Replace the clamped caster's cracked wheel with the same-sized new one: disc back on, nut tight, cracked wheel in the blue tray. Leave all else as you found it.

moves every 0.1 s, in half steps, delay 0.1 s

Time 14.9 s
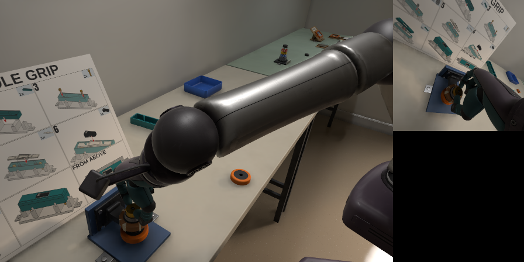C532 R481599339500600500428500569009t518530606i517565608m506543565r490540558l479540553e580525361

R500500500500394500500
R500500500500378500500
R499502499499374501500m500501499r499501499l500501499e501492627
R499500499500388503500
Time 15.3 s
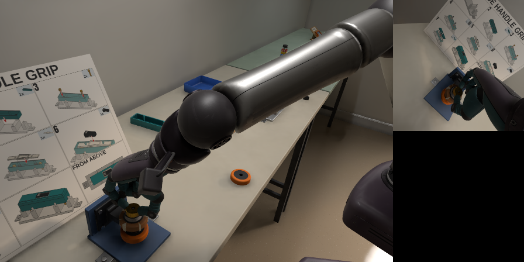C532 R481599339501600500402501519009t518530606i517565608m506545563r490541557l478541551e584519377

R499500499500426503500
R501500499499462501500r500502499
R501500499499488501500
hold
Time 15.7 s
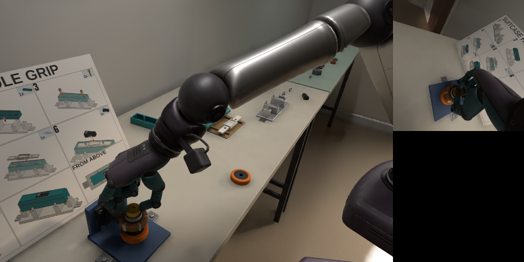C532 R481599339500600500403500478010t518530606i517565608m506545563r490542556l478542551e582521388

hold
R501500501500518500500t502521489i505479487
R503500506500534500500t501510496i502489495
R504502518500548500500t500499500i500501500
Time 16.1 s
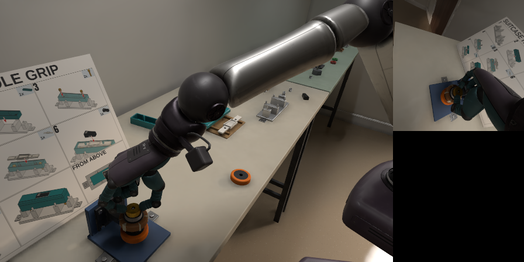C532 R481599339500600500401500484010t517530606i517565608m506545563r490543556l478542551e583520386

R509504533500552500500t500497500i500503500
R528504537500552500500t500496501
R545502526500552500500t500498500
R549498505500550500500t500499500m500499505r500498504l500498504
